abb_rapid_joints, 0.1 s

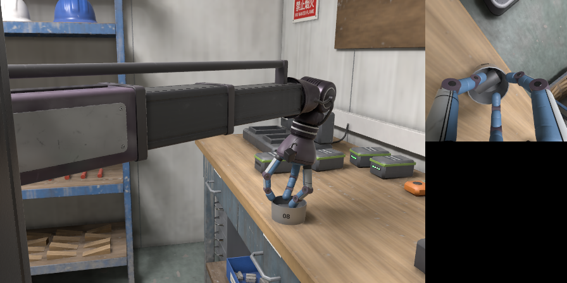R joints 57 155 188 9 -101 -80, 481 -600 903, 3 24 -97, 92 38 12, 41, tips 0 -29 147, 24 14 147, -25 14 147. Torso joints 662. Camera -320 -255 1231, 95 -21 -22, -21 -98 0
MoveAbsJ [57.2,154.8,188.4,8.9,-100.6,-79.6], vmax, fine, tool0;
g_MoveTo 40.9;
Set_thumb [0.0,-28.6,146.7];
Set_index [24.3,14.0,146.7];
Set_middle [-25.0,14.5,146.5];
Set_torso [662.1];

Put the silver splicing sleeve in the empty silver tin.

g_MoveTo 41.5;
Set_thumb [0.0,-28.4,146.4];
Set_index [24.1,13.8,146.3];
Set_middle [-24.8,14.0,146.2];
Set_torso [675.1];
